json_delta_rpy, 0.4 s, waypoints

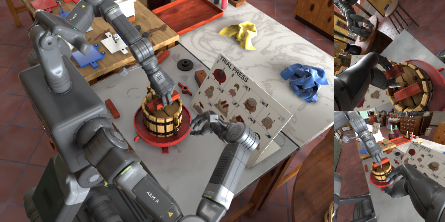R 320 -253 300, -48 47 -74, 71 71 0, 13, tips 15 33 124, 24 61 125, 6 61 126, -10 40 66, -21 39 60. L 343 -33 235, 18 3 -98, -1 100 3, 23, tips 15 -27 124, 24 -65 125, 7 -65 125, -11 -43 56, -22 -42 51. Base. Camera -122 -719 1185, 36 51 -78, 81 -58 0

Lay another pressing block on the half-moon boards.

{"right": {"position": {"x": -0.4, "y": -0.7, "z": 0.1}, "rotation": {"roll": -0.4, "pitch": -0.1, "yaw": 0.4}, "thumb": {"thumb_x": 0.0, "thumb_y": -0.5, "thumb_z": -0.1}, "index": {"index_x": 0.0, "index_y": 0.1, "index_z": 0.5}, "middle": {"middle_x": 0.0, "middle_y": -0.7, "middle_z": -0.4}, "ring": {"ring_x": -0.1, "ring_y": 0.2, "ring_z": -0.2}, "little": {"little_x": 0.3, "little_y": -0.1, "little_z": 0.1}}, "left": {"position": {"x": -0.7, "y": -0.4, "z": -19.4}, "rotation": {"roll": -0.2, "pitch": -0.1, "yaw": -0.1}, "grip": 0.09, "thumb": {"thumb_x": 1.5, "thumb_y": -14.4, "thumb_z": -3.8}, "index": {"index_x": -1.1, "index_y": 7.9, "index_z": -2.1}, "middle": {"middle_x": -0.4, "middle_y": 6.2, "middle_z": -2.4}, "ring": {"ring_x": 0.7, "ring_y": 0.5, "ring_z": 0.3}, "little": {"little_x": 0.7, "little_y": 0.9, "little_z": 0.9}}, "base": {"forward": 0.2, "left": 0.2, "turn_left": 0.0}}
